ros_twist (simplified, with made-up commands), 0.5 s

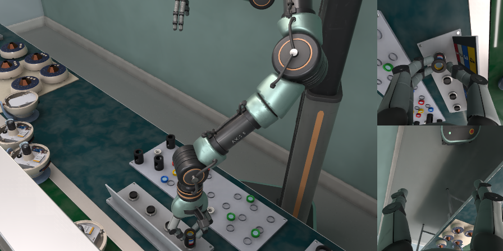R 432 -237 266, 0 0 -100, 0 100 0, 126, tips 0 -75 146, 12 74 147, -12 74 147. L 204 601 57, 0 0 -100, 79 61 0, 23, tips 0 20 145, 12 -20 146, -12 -20 146. Base. Camera 61 1229 893, 18 -77 -61, -97 -23 1

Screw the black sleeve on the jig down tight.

right_twist: {linear: {x: 0.000, y: 0.000, z: 0.000}, angular: {x: 0.00, y: 0.00, z: 0.00}}
right_gripper: {position: 0.126}
right_thumb: {thumb_x: 0.000, thumb_y: 0.000, thumb_z: 0.000}
right_index: {index_x: 0.000, index_y: 0.000, index_z: 0.000}
right_middle: {middle_x: 0.000, middle_y: 0.000, middle_z: 0.000}
left_twist: {linear: {x: -0.002, y: 0.000, z: 0.000}, angular: {x: 0.01, y: 0.01, z: 1.56}}
left_gripper: {position: 0.031}
left_thumb: {thumb_x: 0.000, thumb_y: 0.013, thumb_z: 0.001}
left_index: {index_x: 0.000, index_y: -0.013, index_z: 0.001}
left_middle: {middle_x: 0.000, middle_y: -0.012, middle_z: 0.001}
cmd_vel: {linear: {x: 0.000, y: 0.000}, angular: {z: 0.000}}
